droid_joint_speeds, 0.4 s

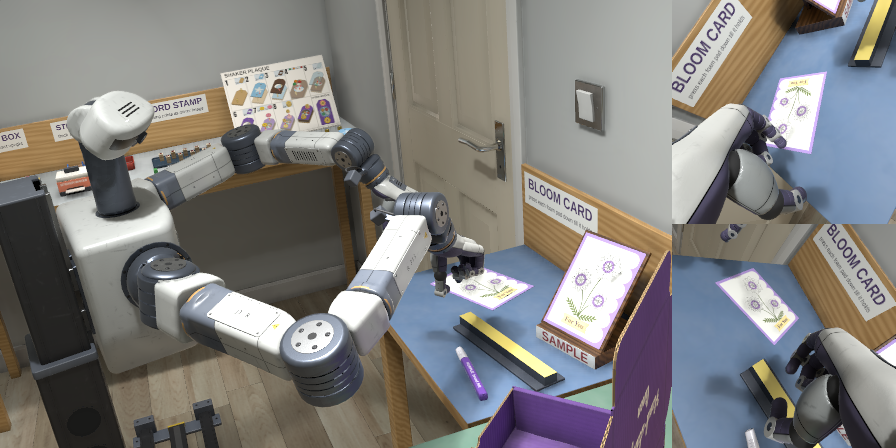R joints 80 71 -65 106 86 -69 9, 550 -330 112, 0 0 -100, 91 42 0, 17, tips 17 25 106, 17 70 107, 6 43 74, -10 40 66, -21 39 60. L joints 100 13 -90 80 82 -64 31, 605 -78 114, -3 3 -100, -77 64 4, 32, tips 15 -14 124, 15 -79 125, 6 -43 74, -10 -40 66, -21 -39 59. Torso joints 552. Base. Camera -103 -1329 757, 37 85 -38, 88 -45 -13

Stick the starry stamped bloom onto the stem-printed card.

[0.00, 0.00, 0.00, 0.00, 0.00, 0.00, 0.00, 0.82, 0.000, 0.000, 0.000, 0.000, 0.000, 0.000, 0.000, 0.000, 0.000, 0.000, 0.000, 0.000, 0.000, 0.000, 0.000, 0.04, 0.14, 0.04, 0.19, 0.01, -0.06, 0.05, 0.66, 0.000, 0.000, 0.000, 0.000, 0.000, 0.000, 0.000, 0.000, 0.000, 0.000, 0.000, 0.000, 0.000, 0.000, 0.000, 0.000, 0.000, 0.000, 0.000]
